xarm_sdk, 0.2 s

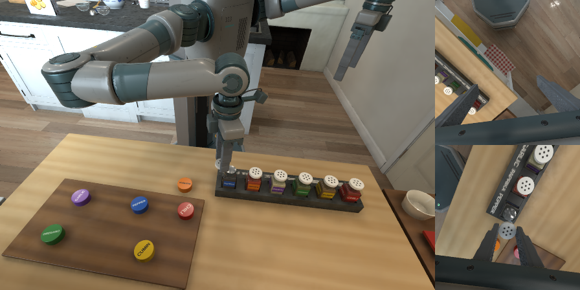R 457 -457 137, 0 0 -100, 82 -58 0, 37. L 586 -17 318, 0 0 -100, 0 100 0, 128. Base. Camera 704 -799 593, -45 58 -68, 75 65 5
right.set_servo_cartesian([457.0, -457.4, 137.3, 179.8, 0.1, 54.8])
right.set_gripper_position(248)
left.set_servo_cartesian([586.0, -16.7, 318.1, 179.9, -0.1, -180.0])
left.set_gripper_position(850)
base.move(0.0, 0.0, 0.0)

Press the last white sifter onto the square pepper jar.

right.set_servo_cartesian([457.4, -456.7, 137.2, 179.8, 0.0, 54.9])
right.set_gripper_position(183)
left.set_servo_cartesian([585.9, -16.9, 318.2, 179.9, -0.1, -180.0])
